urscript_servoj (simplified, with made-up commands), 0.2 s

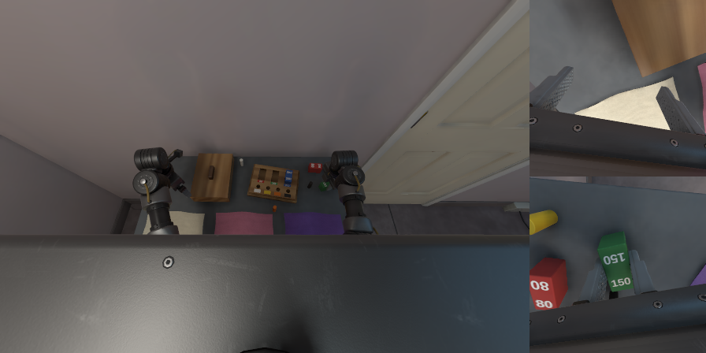R joints 10 1 5 82 -7 -92 75, 474 -287 833, 0 -1 -100, -96 -29 1, 29. L joints 6 -2 21 102 -13 -107 -47, 429 355 910, 0 0 -100, -63 -78 0, 110. Torso joints 945. Base. Head 0 63. Camera 113 1 1621, 45 0 -89, 0 -100 0
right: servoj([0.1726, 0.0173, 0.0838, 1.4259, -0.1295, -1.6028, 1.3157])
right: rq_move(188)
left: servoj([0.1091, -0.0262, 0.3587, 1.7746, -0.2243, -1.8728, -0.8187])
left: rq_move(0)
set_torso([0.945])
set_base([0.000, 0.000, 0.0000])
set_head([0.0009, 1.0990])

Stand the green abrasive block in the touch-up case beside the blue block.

right: servoj([0.1837, 0.0186, 0.1444, 1.4114, -0.3895, -1.6015, 1.5170])
right: rq_move(255)
set_base([0.000, 0.000, -0.0003])
